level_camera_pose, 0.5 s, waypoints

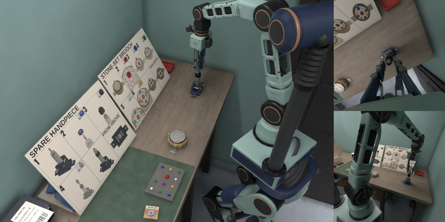R 148 915 1275, 0 100 1, 58 0 81, 30. Camera 1914, 0 69 73, 100 0 0
R537729569500600501558500581030

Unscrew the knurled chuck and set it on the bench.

R537729569500600501573500569000
